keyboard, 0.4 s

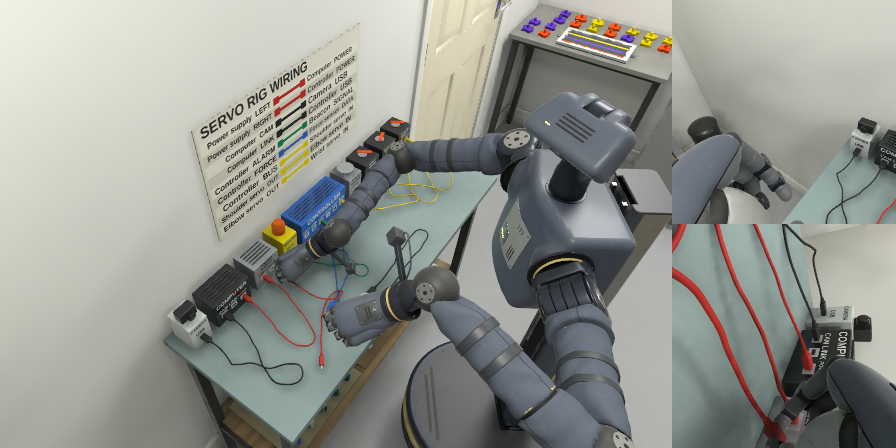R -148 1130 866, -51 76 40, -61 1 -79, 1, tips 15 36 124, 16 59 125, 7 45 63, -10 43 56, -22 42 51. L 13 790 506, -20 88 42, 92 3 39, 9, tips 16 -30 124, 15 -64 125, 6 -43 74, -10 -40 66, -22 -39 59. Base. Camera 1172, 0 73 68, 100 0 0

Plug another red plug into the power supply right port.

R> a5 r1 w3 k4 q1 l5 x1
